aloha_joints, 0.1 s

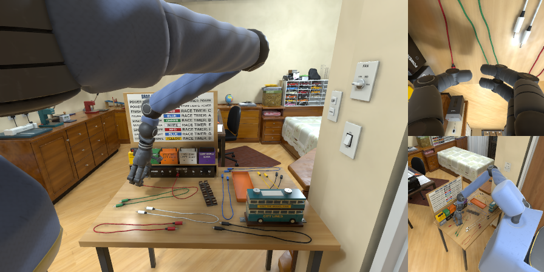R joints 96 43 -122 115 -47 -4 -9, 674 -148 83, 6 27 -96, -97 23 0, 14, tips 0 -19 159, 15 18 160, -15 17 160. Torso joints 791. Base. Camera -122 -425 556, 95 -4 -31, -5 -100 -2
[1.683, 0.744, -2.122, 2.001, -0.827, -0.079, -0.158, 0.09, 0.000, -0.019, 0.159, 0.015, 0.018, 0.160, -0.015, 0.017, 0.160, 0.791, 0.000, 0.000, 0.000]

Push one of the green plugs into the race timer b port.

[1.674, 0.720, -2.120, 1.998, -0.801, -0.002, -0.382, 0.09, 0.000, -0.019, 0.159, 0.015, 0.018, 0.160, -0.015, 0.017, 0.160, 0.790, 0.000, 0.000, 0.000]
